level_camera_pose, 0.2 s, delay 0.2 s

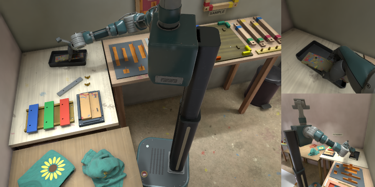R -464 937 1090, -38 92 -10, -24 0 97, 28, tips 15 17 124, 14 75 125, 7 45 63, -10 43 56, -22 42 51. Base. Camera 1005, -1 77 64, 100 1 0
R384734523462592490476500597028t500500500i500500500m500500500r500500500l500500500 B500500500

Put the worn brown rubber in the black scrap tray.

R377735533462593497494501600013t501518497i503482497l501499501
